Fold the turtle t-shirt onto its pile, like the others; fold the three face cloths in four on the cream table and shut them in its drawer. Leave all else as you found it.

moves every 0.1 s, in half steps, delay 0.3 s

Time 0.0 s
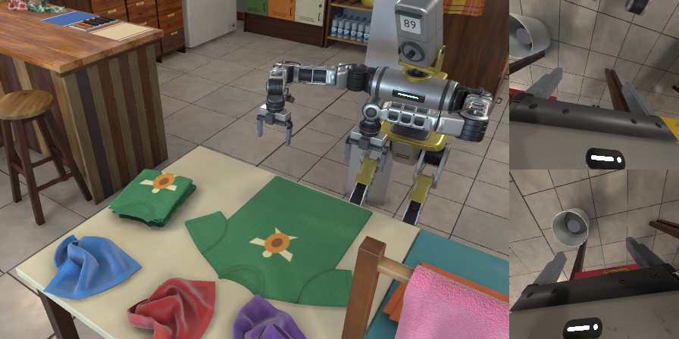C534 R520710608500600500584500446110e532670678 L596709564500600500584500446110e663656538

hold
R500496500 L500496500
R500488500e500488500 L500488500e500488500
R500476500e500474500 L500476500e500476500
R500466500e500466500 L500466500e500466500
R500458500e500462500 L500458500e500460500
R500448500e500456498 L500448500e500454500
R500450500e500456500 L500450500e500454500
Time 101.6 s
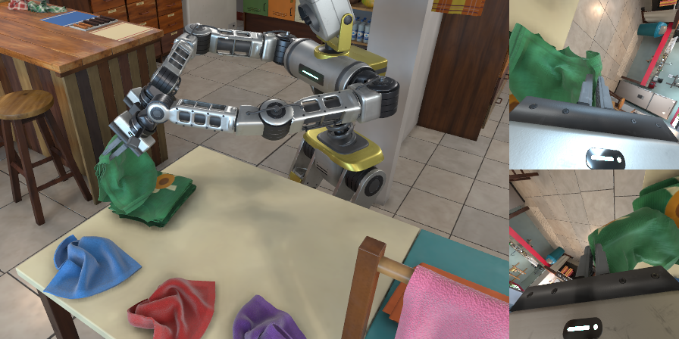C534 R407662537438578509568559457006e454612602 L402662502426567503435428523008e514631496

R539522489502498498500 L531522490498500494500
R539522489502498498500 L529524490
R537520489502498496500 L529522490500502494500
R537520487 L529522490498502494500
R537522487502500498500 L529522490498500494500
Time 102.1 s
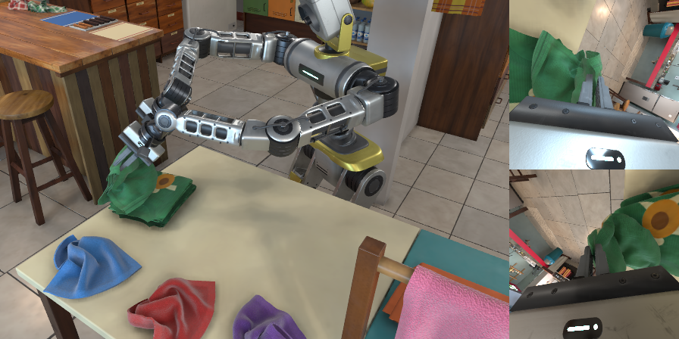C534 R417669534439579510569559458006e454615600 L409669499429570501432431524008e519638487

R537522489504500498500 L529524490498500494500
R537524489504498498500 L531524490
R537526487504498498500 L531524490500502496500
R539526487504498498500 L531526490500502494500
R539526489504498498500 L531526490500500494500
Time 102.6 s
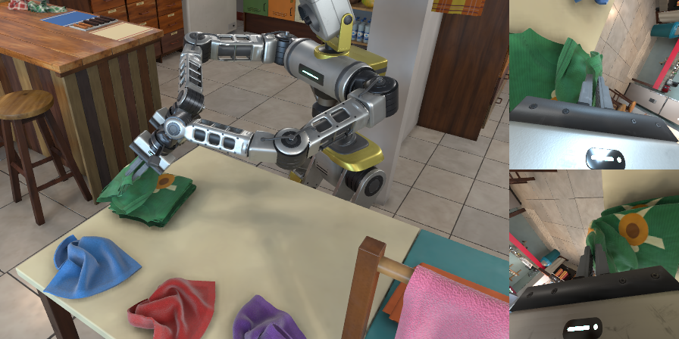C534 R427675530441580511571558460006e455617595 L417675496432574501429434525008e524642479

R537526489504498498500 L533528490500500494500
R533524488504500498500 L531524490500502494500
R521514493502500498500 L519516493
R508504497
R500500500
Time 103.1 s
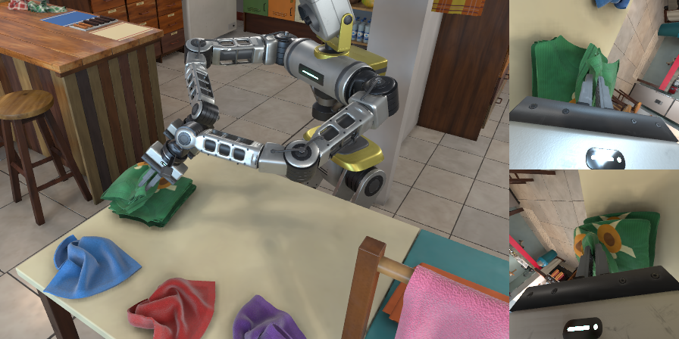C534 R437682527442580514572559464006e457620588 L426682493436577502426438526008e530647473

hold
hold
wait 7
R514508497502498500500 L514508497
R527518492 L529516492500502498500
R533522490502498500500 L533522488
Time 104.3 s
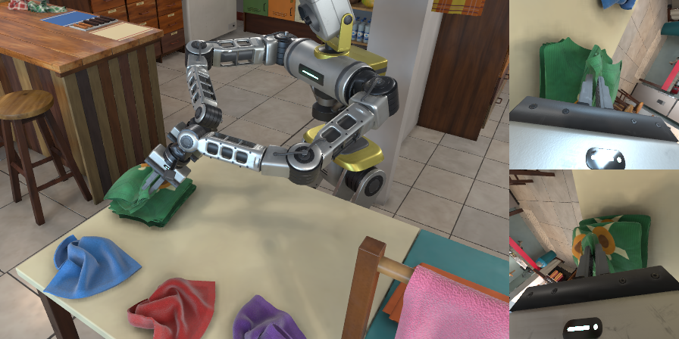C534 R438683526442581513573558464006e457621588 L427683493437577502426438526008e531647473

R533522490502496500500 L533522490502502498500
R529524492 L533524492502504498500
R526524494 L529524492502504498500
R516516497 L516516495
hold
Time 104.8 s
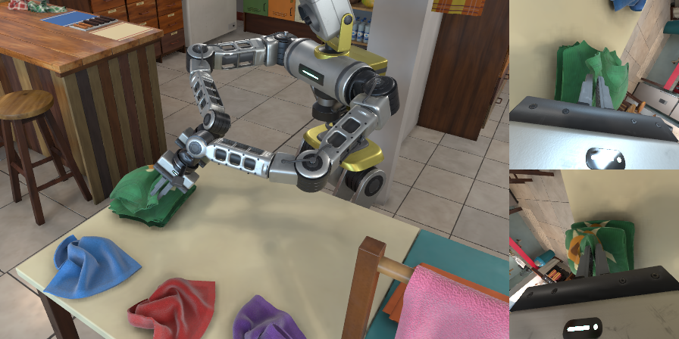C534 R445688524442580513573559466006e459624583 L434687491438578504425439527008e538651467

hold
hold
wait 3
R502498498500500500513 L504500498502500498512
R504496496500502500525 L506498496502498498524
R508494497 L510496497
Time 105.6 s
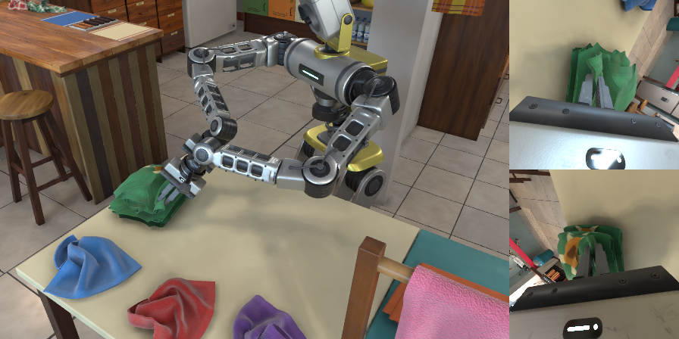C534 R448690524442580513573559466006e459625582 L437690490438578505425439528008e540652466

R514490497 L514490497
R528476494 L529476492
R537462493500500498500 L539462489
R518458501495500490500 L527458492496500496500
R489458511487502479500 L506458498495498490500
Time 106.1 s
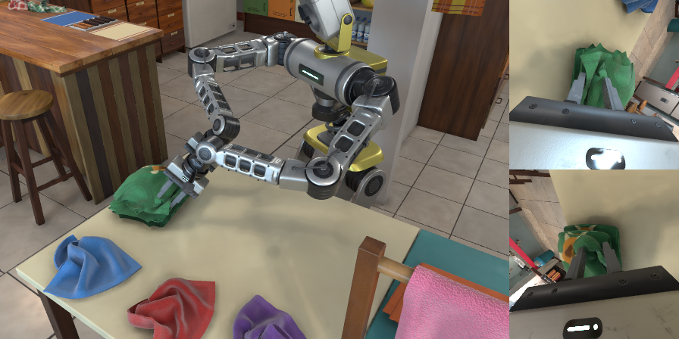C534 R452687523442580514573559466031e460624580 L441687489439579505425440526032e543651463

R475460518486502475500 L496458506493498487500
R475460516486502475500 L496458502491498487500
R477458514486502475500 L498460500491498487500
R475458516486504475500 L498458500491498489500
R475458516486504475500 L496458502491498489500
